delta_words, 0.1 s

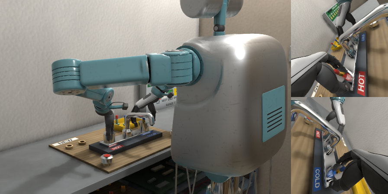R -7 470 1488, -1 100 1, -100 -1 -8, 54, tips 14 12 124, 24 81 126, 6 81 126. L -145 470 1338, 1 100 1, 5 1 -100, 54, tips 15 -12 125, 24 -81 126, 6 -81 126. Base. Camera 546, 0 23 97, 100 0 0

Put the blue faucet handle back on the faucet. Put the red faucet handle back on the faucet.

R right 0 open 3t501499500i500501500m500502500 L right 0 open 3t500502500i500499500m500499500 B500500500
